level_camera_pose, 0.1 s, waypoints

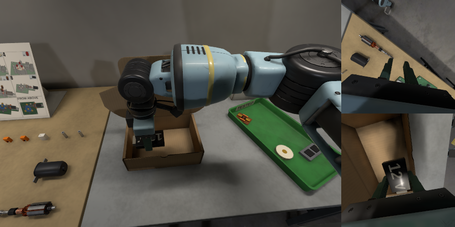R -67 387 267, 0 100 0, 11 0 -99, 51. L -484 325 30, -1 100 1, -87 0 -49, 30. Base. Head -5 46. Camera 495, 0 72 69, 100 0 0
R483597317500600500511500401051 L379581258499600501413500451030 B500500500 E500500

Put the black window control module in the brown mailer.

R483617317500600500511500401041 E503500
